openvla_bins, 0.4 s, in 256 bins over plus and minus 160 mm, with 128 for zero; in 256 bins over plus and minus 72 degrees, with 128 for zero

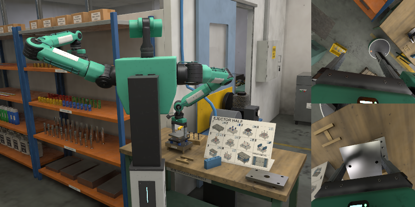R 172 220 1939, 4 98 22, -66 -14 74, 106. L -519 -238 1777, 4 98 21, 99 -2 -11, 110. Base. Camera 773, -4 -98 -22

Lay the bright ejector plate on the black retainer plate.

127 136 144 128 116 125 222 128 128 128 128 128 128 255 128 128 128
